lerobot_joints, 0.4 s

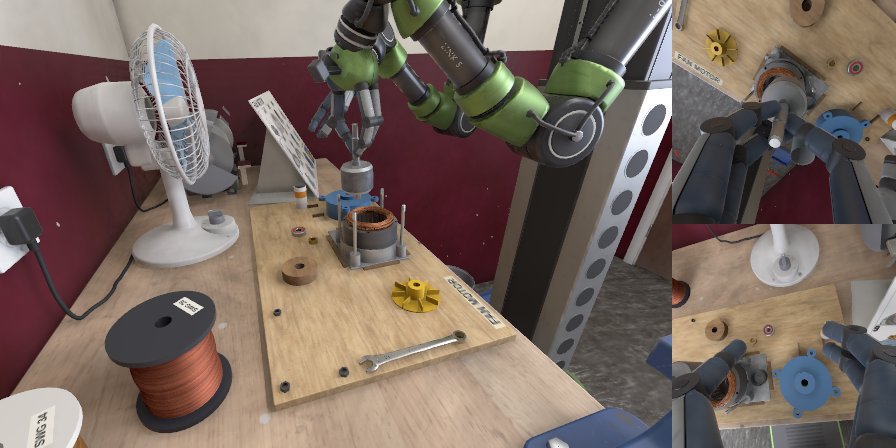R joints -10 -2 131 34 -80 103, 539 -89 213, 63 3 -78, -10 -99 -11, 75, tips 0 -47 145, 12 45 146, -12 46 146. L joints -14 20 114 27 -108 145, 525 72 209, -5 8 -100, 44 -89 -9, 0, tips 0 7 144, 12 -11 147, -12 4 141. Torso joints 703. Base. Camera 721 562 322, -27 -86 -44, -95 32 -3
{"right_j1.pos": -10.3, "right_j2.pos": -1.6, "right_j3.pos": 131.4, "right_j4.pos": 33.7, "right_j5.pos": -80.2, "right_j6.pos": 103.4, "right_grip.pos": 60, "right_thumb_x.pos": 0.0, "right_thumb_y.pos": -46.6, "right_thumb_z.pos": 145.2, "right_index_x.pos": 11.5, "right_index_y.pos": 45.4, "right_index_z.pos": 146.1, "right_middle_x.pos": -11.5, "right_middle_y.pos": 46.3, "right_middle_z.pos": 146.4, "left_j1.pos": -13.9, "left_j2.pos": 20.0, "left_j3.pos": 114.5, "left_j4.pos": 27.4, "left_j5.pos": -108.5, "left_j6.pos": 144.9, "left_grip.pos": 0, "left_thumb_x.pos": 0.0, "left_thumb_y.pos": 7.1, "left_thumb_z.pos": 143.9, "left_index_x.pos": 11.5, "left_index_y.pos": -11.4, "left_index_z.pos": 146.9, "left_middle_x.pos": -11.5, "left_middle_y.pos": 3.8, "left_middle_z.pos": 141.1, "t1.pos": 703.3, "forward.pos": 0.0, "left.pos": 0.0, "turn_left.pos": 0.0}

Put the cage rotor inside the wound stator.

{"right_j1.pos": -7.7, "right_j2.pos": 0.9, "right_j3.pos": 133.9, "right_j4.pos": 32.6, "right_j5.pos": -86.7, "right_j6.pos": 109.7, "right_grip.pos": 60, "right_thumb_x.pos": 0.0, "right_thumb_y.pos": -46.7, "right_thumb_z.pos": 145.2, "right_index_x.pos": 11.5, "right_index_y.pos": 46.4, "right_index_z.pos": 146.0, "right_middle_x.pos": -11.5, "right_middle_y.pos": 46.5, "right_middle_z.pos": 146.4, "left_j1.pos": -14.1, "left_j2.pos": 16.1, "left_j3.pos": 118.0, "left_j4.pos": 26.6, "left_j5.pos": -108.5, "left_j6.pos": 144.4, "left_grip.pos": 0, "left_thumb_x.pos": 0.0, "left_thumb_y.pos": -19.9, "left_thumb_z.pos": 127.9, "left_index_x.pos": 11.5, "left_index_y.pos": 22.6, "left_index_z.pos": 125.9, "left_middle_x.pos": -11.5, "left_middle_y.pos": 16.5, "left_middle_z.pos": 133.2, "t1.pos": 703.6, "forward.pos": 0.0, "left.pos": 0.0, "turn_left.pos": 0.0}
